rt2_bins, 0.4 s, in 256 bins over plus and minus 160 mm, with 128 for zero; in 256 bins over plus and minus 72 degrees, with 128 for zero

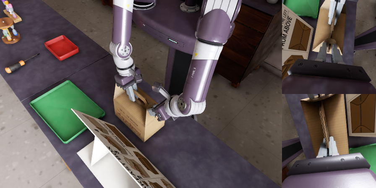R 395 76 913, 2 29 -96, 100 -7 0, 8. L 405 196 942, -5 -62 -78, -100 8 0, 20. Base. Camera 815 493 1624, -48 -43 -76, -68 73 2

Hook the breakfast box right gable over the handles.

0 128 114 157 129 128 128 200 129 128 128 128 128 128 201 128 128 128
